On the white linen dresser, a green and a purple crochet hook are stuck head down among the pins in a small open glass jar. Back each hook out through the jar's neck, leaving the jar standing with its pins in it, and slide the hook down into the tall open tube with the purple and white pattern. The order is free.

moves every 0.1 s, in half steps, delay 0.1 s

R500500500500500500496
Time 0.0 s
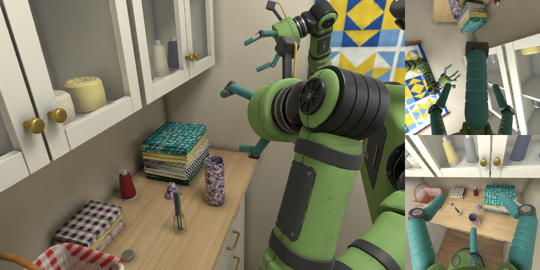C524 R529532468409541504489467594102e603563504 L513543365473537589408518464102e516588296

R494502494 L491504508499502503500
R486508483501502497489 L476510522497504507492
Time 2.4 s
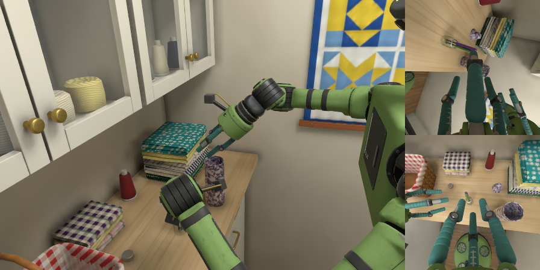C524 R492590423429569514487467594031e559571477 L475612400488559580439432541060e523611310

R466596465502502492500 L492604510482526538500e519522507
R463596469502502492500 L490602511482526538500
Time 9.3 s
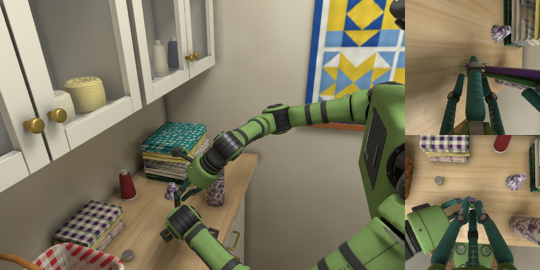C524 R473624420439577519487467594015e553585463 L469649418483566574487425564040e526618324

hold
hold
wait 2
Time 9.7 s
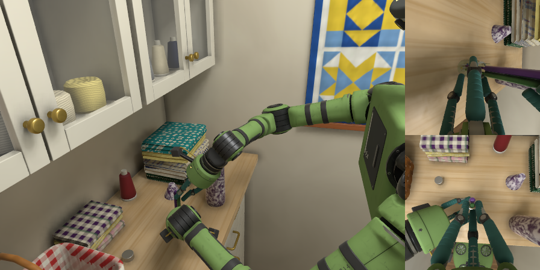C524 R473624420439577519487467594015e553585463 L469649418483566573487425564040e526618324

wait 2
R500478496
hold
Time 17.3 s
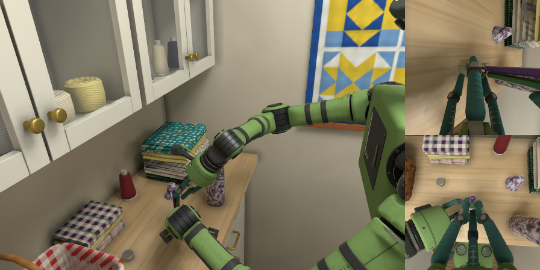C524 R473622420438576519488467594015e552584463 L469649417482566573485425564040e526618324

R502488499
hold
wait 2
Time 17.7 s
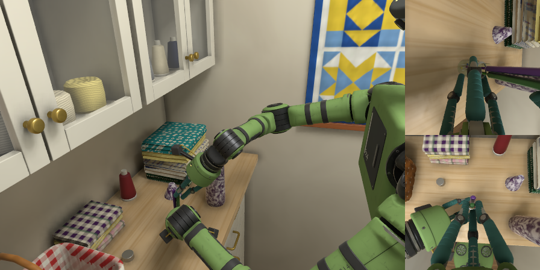C524 R473622420438576519488467594015e552584463 L469649417482566573485425564040e526618324

hold
R501488497
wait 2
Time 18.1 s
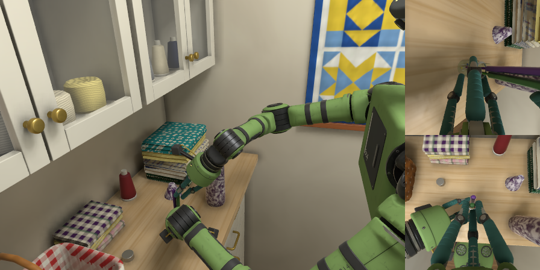C524 R473622420438576519488467594015e552584463 L469649417482566573485425564040e526618324

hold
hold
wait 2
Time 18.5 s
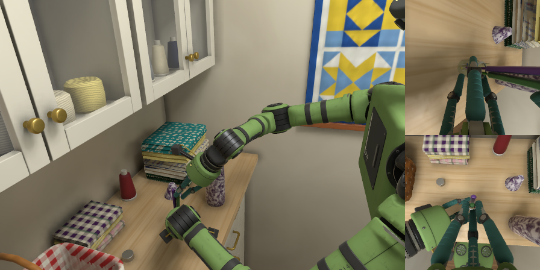C524 R473622420438576519488467594015e552584463 L469649417482566573485425564040e526618324

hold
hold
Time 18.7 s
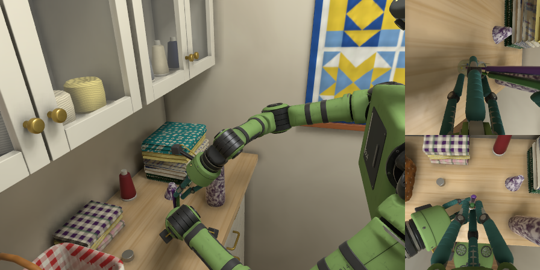C524 R472621419437575518488467594014e552584463 L469649417483566573486425564040e526618324

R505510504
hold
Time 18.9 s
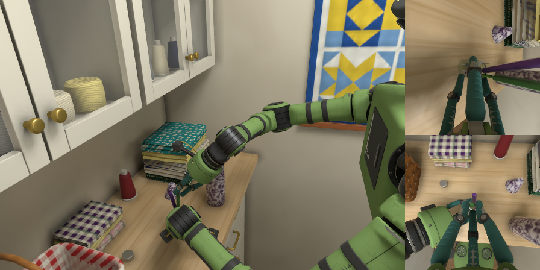C524 R473619419436575518487467594016e552583464 L469649417482566573487425565040e526618325

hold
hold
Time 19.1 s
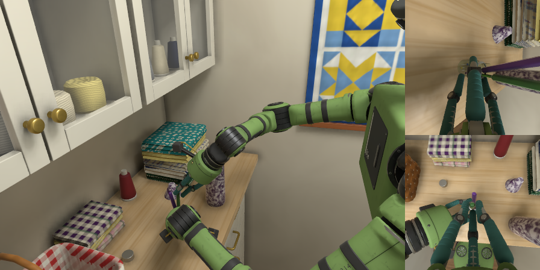C524 R473620419436575518487467594016e553583464 L469649417483566573486425565040e526618324

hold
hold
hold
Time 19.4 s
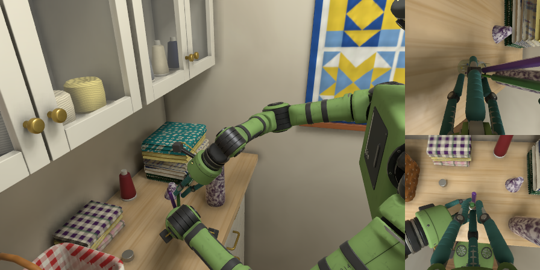C524 R473620419436575518487467594016e553583464 L469649417483566573487425565040e526618324

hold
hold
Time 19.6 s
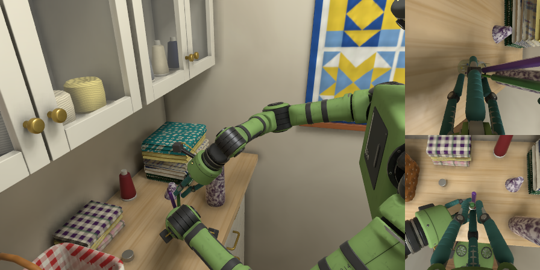C524 R473620419437575518487467594016e553583464 L469649417483566573487425565040e526618324

hold
R497502502
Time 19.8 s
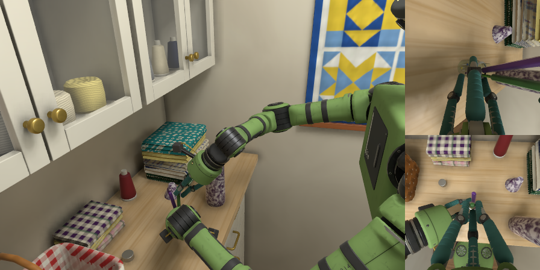C524 R473620419437575518487467594014e553583464 L469649417483566573487425565040e526618324

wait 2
R497482502 L506518498
R499458503 L506512498
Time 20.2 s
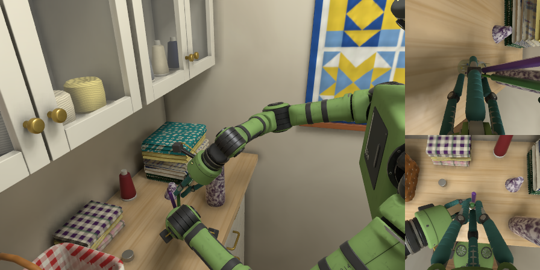C524 R473620419437575518487467594014e553583464 L469649417483566573486425565040e526618324

R501434502 L506506498
R506420501 L506502498e500502504
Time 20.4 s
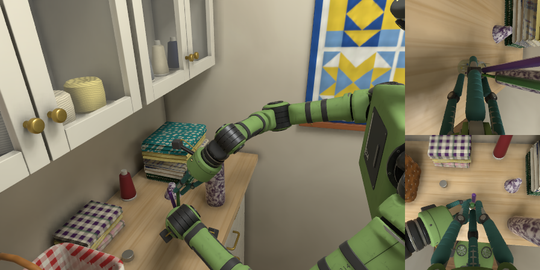C524 R473617420437575518487467594014e552582464 L469649417483567573486425565040e526618324

R512410507 L506500498
R518404517499500498500 L503500498499502498522
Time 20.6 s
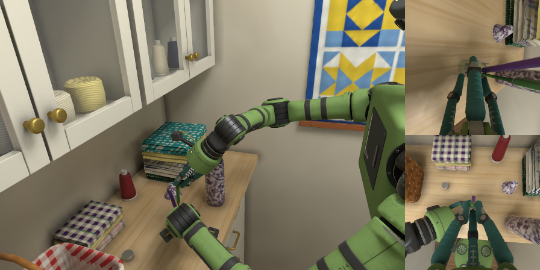C524 R473610420437575518487467594014e552579464 L470648417484568572486426566040e526617324

R533406541500500496500 L502500499499500498500
R546408565
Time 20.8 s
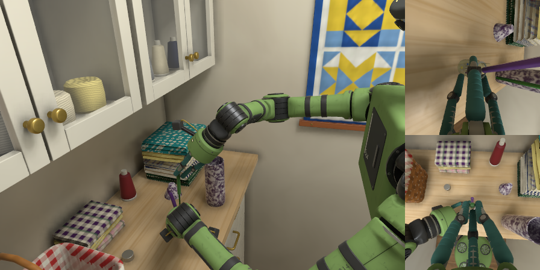C524 R475602421437576517487468594014e552576465 L470649417484568572486427566047e526618325

R558410584500500496500
R564412592498500494500
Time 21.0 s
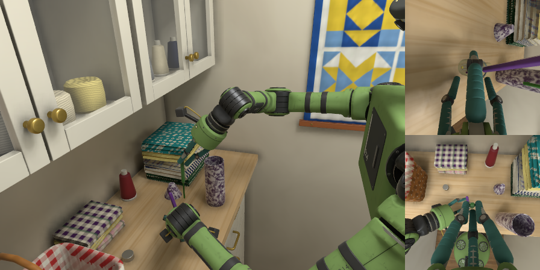C524 R479595426438576517487468594014e553572469 L470649417484568572485427566062e526618325

R568416594498500494500 L501500502
R569424596498500494500
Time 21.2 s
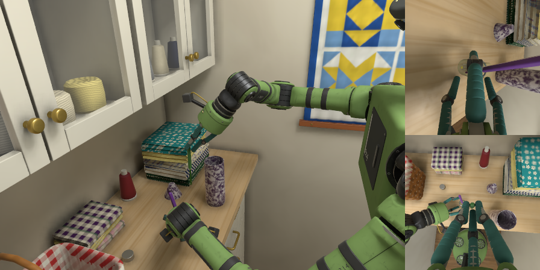C524 R484588434439577517486468594014e557568475 L470648417484568571485427567062e526618325

R570448598498500494500
R570472598498500494500
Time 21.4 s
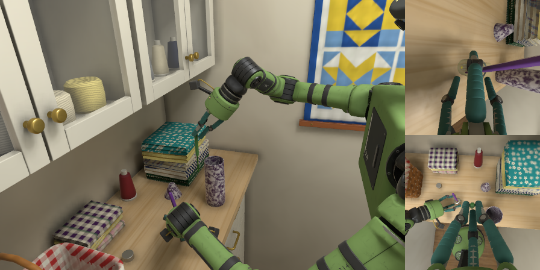C524 R490581441440578516485469594014e562566481 L470649417484568572485427567062e526618325

R564494589
R555506574
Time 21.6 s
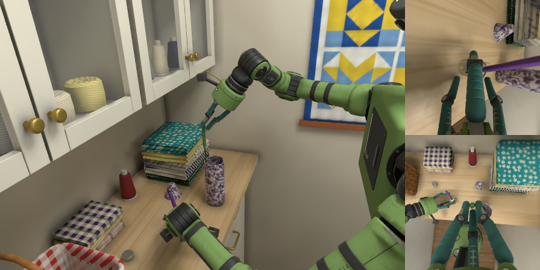C524 R495579449441579516485470594014e568564487 L470649417484568572485427566062e526618325

R535508547501502497500
hold
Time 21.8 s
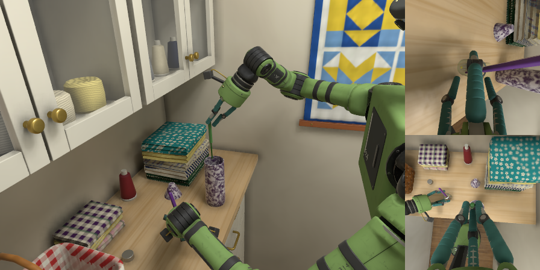C524 R500580456441579516485470594014e574565492 L470649417484568571485427567062e526618325

R504502507
hold
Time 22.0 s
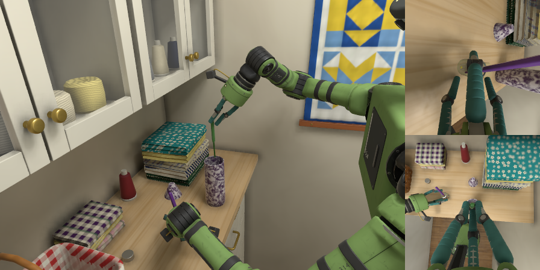C524 R501580457442580516485470594014e577566493 L470649417484568571485427567062e526618325

hold
hold
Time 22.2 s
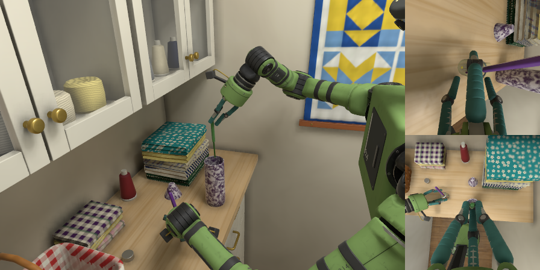C524 R501580457442580517485470594014e577566493 L470649417484568571485427567062e526618325

hold
hold
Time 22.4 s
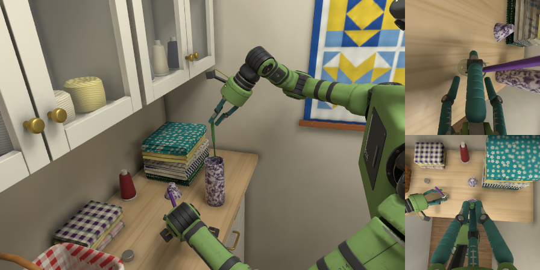C524 R501580457442580517485470594014e577566493 L470649417484568571485427567062e526618325

R502500499
hold
hold
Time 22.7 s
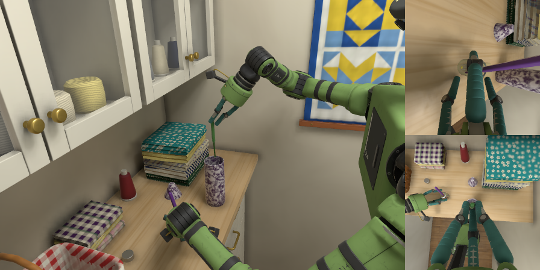C524 R501580457442580517485470594014e577566493 L470649417484568571485427567062e526618325

hold
R497518502 L505486485
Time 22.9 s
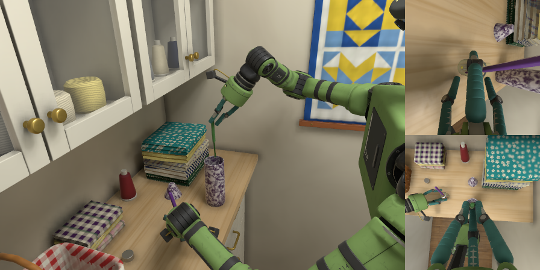C524 R501580457442580517485470594014e577566493 L470649417484568571485427567062e526618325

R493540504499500498500 L507470470500502500503
R490568506 L503450448500504500500
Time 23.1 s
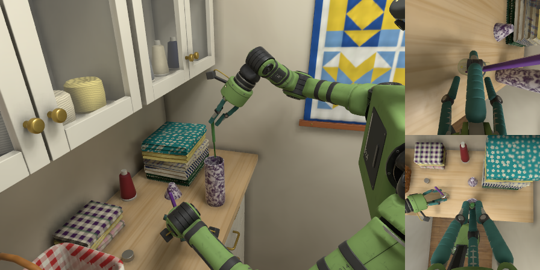C524 R501581458442580517485470594014e577566493 L470648416484568571485427567063e526618325

R489588505498500494500 L494436435500510500506
R489600502498500489500 L478424424500518500500
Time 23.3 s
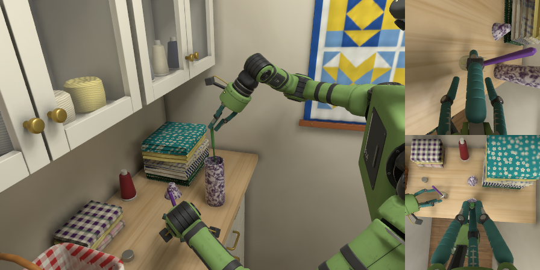C524 R500587458443580516485470594014e578568494 L471644412485568572486427567068e526617321

R489608498495498484500 L462414418500526500506
R491606494494498480500 L451410415500530500500
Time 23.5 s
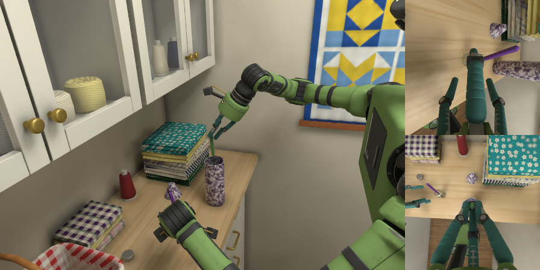C524 R499595458445582516484471594014e578572494 L469637406488568572489427567074e524614317

R492604495494500480500 L449412416500532500503
R495588496496500486500 L458424430500528500500
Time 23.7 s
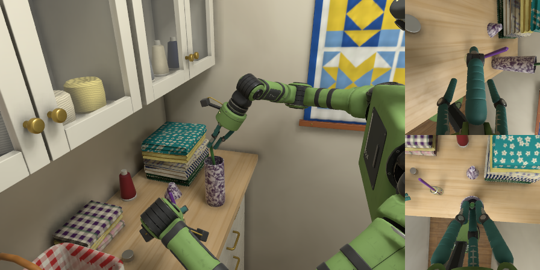C524 R499604458450586514482474595014e578575493 L465630399495568573495427568079e521609314

R498574497496500490500 L467440445500522500500
R501556497 L482464469
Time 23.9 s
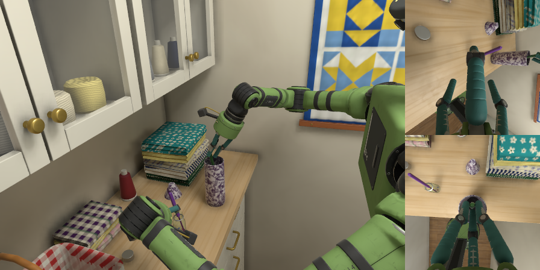C524 R498611458454588513481476595014e577578492 L461624393501568573501427568080e517604313

R502544499
R501528502 L497494495500502500500
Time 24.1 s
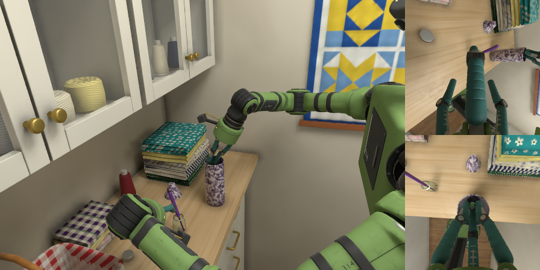C524 R498616457455589512481477595014e578580492 L459621390503568573503427568080e515601313

R501514502500500500510
R500504500500500500505
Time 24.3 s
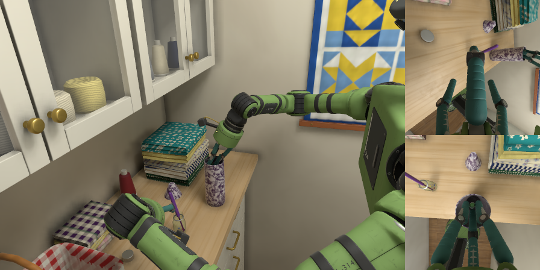C524 R498618457455589512481477595014e578582492 L459621390504568573503427568080e515600313

hold
hold
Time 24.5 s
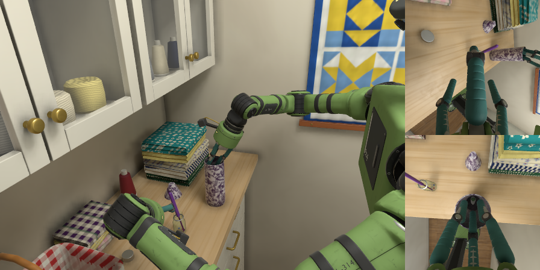C524 R498618457455589512481477595019e578582492 L459620390504568573503427568080e515600313

R500500500
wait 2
R503480501
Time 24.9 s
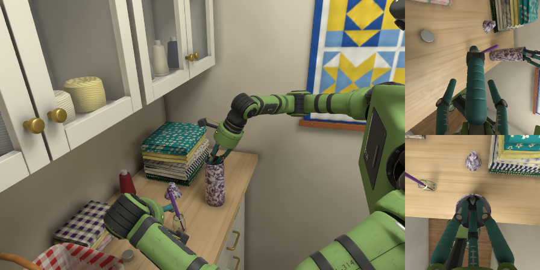C524 R498618457455589512481477595019e578582492 L459621390504568573503427568080e515600313

R506458498500502500500
R504438491498506504500
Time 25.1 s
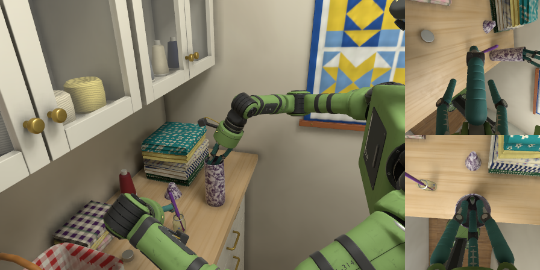C524 R498617457455589512481477595019e578582492 L459621390504568573503427568080e515600313

R499434479494510506504e483470496
R486452464488518510500
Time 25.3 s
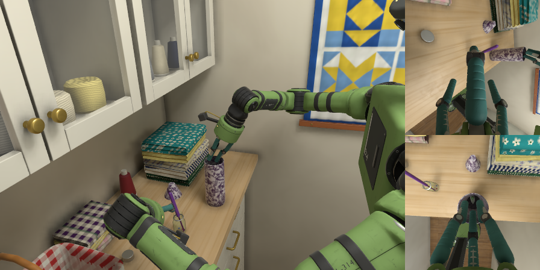C524 R499612457454588513483477596019e578580492 L459621390504568573503427568080e515600313

R474474452480528513507
R464494444475534516500
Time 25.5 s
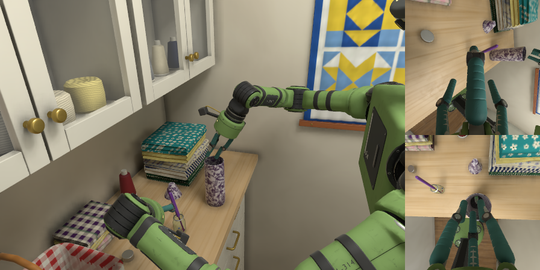C524 R498608454453587512488480597025e576578491 L459620390503568573503427568080e515600313

R458500441472538520500
R458502441472538520500
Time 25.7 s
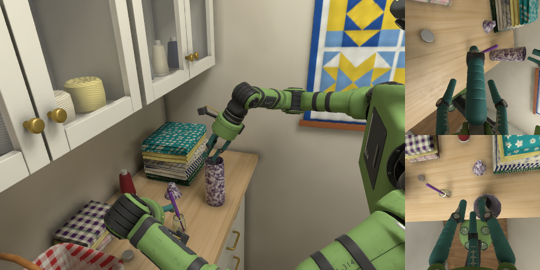C524 R495607449450586510498487599026e573579489 L459621390503568573503427568080e515600313

R460504440474538522503
R460506440472538520500
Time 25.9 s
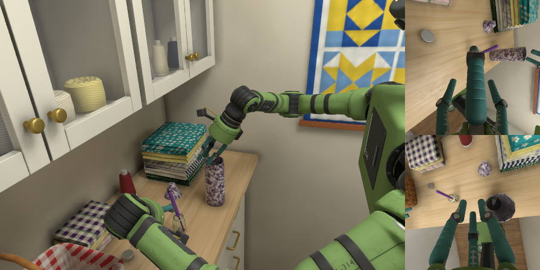C524 R491608445446584510510495599028e570581486 L459621390504568573503427568080e515600313

R458510439472538520500
R457512440472538520500
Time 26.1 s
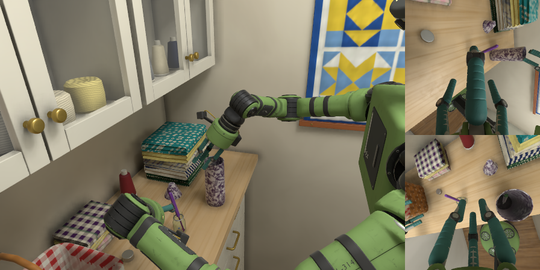C524 R488608440442581509521503598029e568583483 L459621390503568573503427568080e515600313

R457518440474538522500
R456520443474538522500
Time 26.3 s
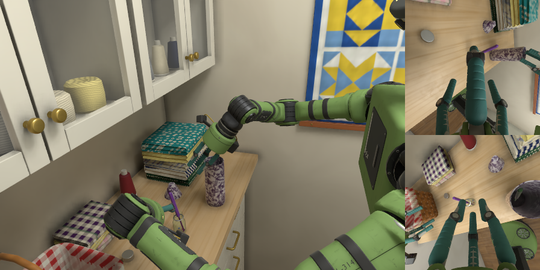C524 R484609435439579510531512594029e565586479 L459621390503568573503427568080e515600313

R458520441472538520500
R458518441472538520500
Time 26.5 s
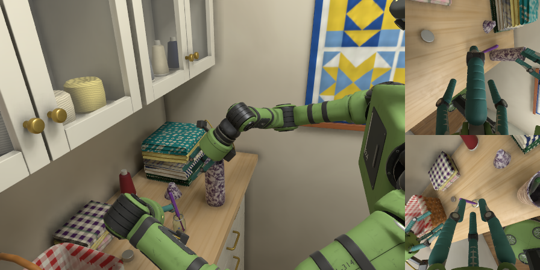C524 R481611430435576511540521589029e562589475 L459621390503568573503427568080e515600313

R460520445474536519500
R459526458481528515500e478514455
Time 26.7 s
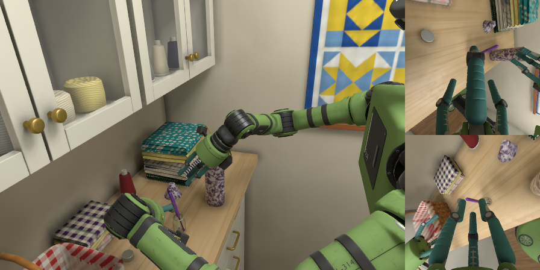C524 R477612426433573512548530583029e560592470 L459621390503568573503427568080e515600313

R461530475488518510500e483498473 Le503506505
R470522491494510506500e488490489
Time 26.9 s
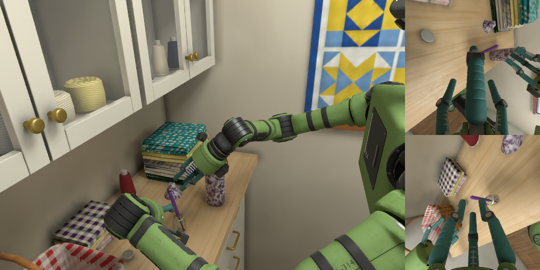C524 R474615422431571514553537577029e558594465 L459620390503568573503427568080e515600313

hold
L501500502
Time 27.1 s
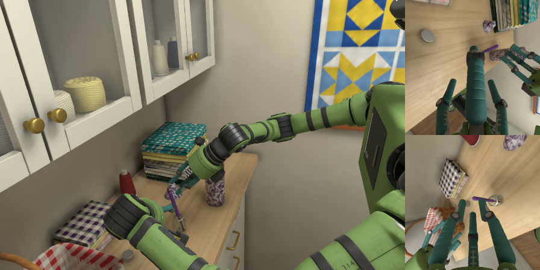C524 R471617421430570514554539575029e557593464 L459621390504568573503427568080e515601313

hold
hold
R491510501
